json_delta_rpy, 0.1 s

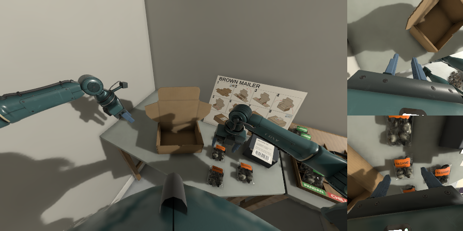R 417 -239 72, -1 0 -100, -36 -93 0, 82. L 510 209 177, 19 -35 -92, -83 -55 4, 35. Base. Head 0 43. Camera 112 0 561, 73 0 -68, 0 -100 0

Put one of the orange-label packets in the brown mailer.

{"right": {"position": {"x": 0.8, "y": 0.7, "z": -13.0}, "rotation": {"roll": 0.0, "pitch": 0.0, "yaw": -1.4}}}
